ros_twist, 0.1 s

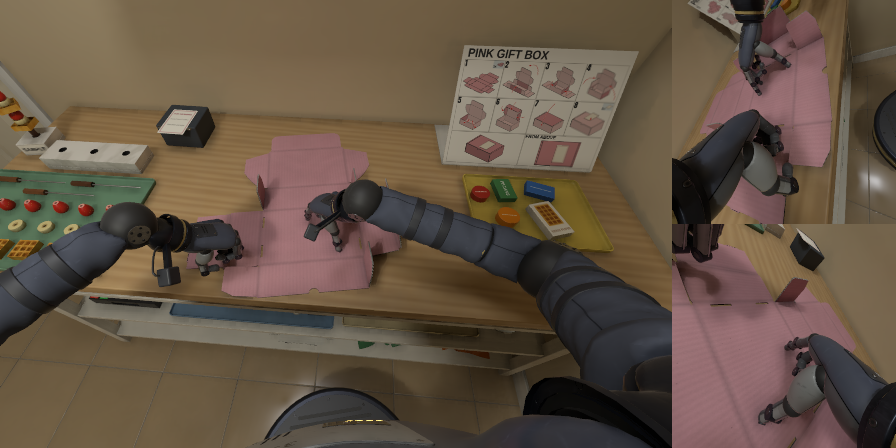R 527 -39 13, 0 -1 -100, 86 52 -1, 71, tips 19 -11 123, 21 107 124, 6 43 74, -14 86 121, -21 39 60. L 454 175 33, -2 5 -100, -44 89 5, 5, tips 16 -19 106, 20 -35 72, 6 -44 74, -10 -40 66, -21 -39 60. Base. Head -8 54. Camera 118 -11 601, 58 -8 -81, -14 -99 0

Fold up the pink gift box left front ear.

right_twist: {linear: {x: 0.000, y: 0.000, z: 0.000}, angular: {x: 0.00, y: 0.00, z: 0.00}}
right_gripper: {position: 0.056}
right_thumb: {thumb_x: 0.000, thumb_y: 0.000, thumb_z: 0.000}
right_index: {index_x: 0.000, index_y: 0.000, index_z: 0.000}
right_middle: {middle_x: 0.000, middle_y: 0.000, middle_z: 0.000}
right_ring: {ring_x: 0.000, ring_y: 0.000, ring_z: 0.000}
right_little: {little_x: 0.000, little_y: 0.000, little_z: 0.000}
left_twist: {linear: {x: 0.000, y: 0.017, z: -0.113}, angular: {x: 0.00, y: 0.00, z: 0.00}}
left_gripper: {position: 0.006}
left_thumb: {thumb_x: 0.000, thumb_y: 0.000, thumb_z: 0.000}
left_index: {index_x: 0.000, index_y: 0.000, index_z: 0.000}
left_middle: {middle_x: 0.000, middle_y: 0.000, middle_z: 0.000}
left_ring: {ring_x: 0.000, ring_y: 0.000, ring_z: 0.000}
left_little: {little_x: 0.000, little_y: 0.000, little_z: 0.000}
cmd_vel: {linear: {x: 0.000, y: 0.000}, angular: {z: 0.00}}
head: {pan: 0.00, tilt: 0.00}
